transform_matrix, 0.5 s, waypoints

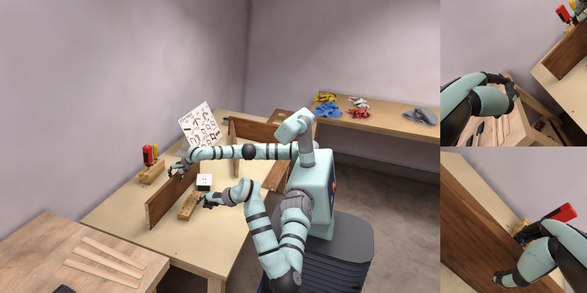R 740 17 858, 7 0 -100, 100 0 7, 46, tips 13 10 105, 18 68 106, 3 69 105. L 378 398 1053, 26 0 -97, -97 0 -26, 0, tips 28 -65 79, 24 -92 102, 5 -34 54. Base. Camera 31 1195 1787, 32 -82 -47, -92 -39 4
right matrix: 0.003 0.997 0.072 0.740 1.000 -0.003 -0.003 0.017 -0.002 0.072 -0.997 0.858; gripper: 0.046; thumb: 0.013 0.010 0.105; index: 0.018 0.068 0.106; middle: 0.003 0.069 0.105
left matrix: -0.002 -0.966 0.260 0.378 -1.000 0.001 -0.001 0.398 0.001 -0.260 -0.966 1.053; gripper: 0.000; thumb: 0.028 -0.065 0.079; index: 0.024 -0.092 0.102; middle: 0.005 -0.034 0.054
base: 0.000 0.000 0.000

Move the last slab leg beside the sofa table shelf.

right matrix: 0.002 0.997 0.073 0.739 1.000 -0.002 -0.003 0.017 -0.003 0.073 -0.997 0.858; gripper: 0.036; thumb: 0.013 0.015 0.105; index: 0.018 0.063 0.106; middle: 0.003 0.064 0.105
left matrix: -0.002 -0.966 0.260 0.378 -1.000 0.001 -0.001 0.399 0.001 -0.260 -0.966 1.053; thumb: 0.027 -0.066 0.079
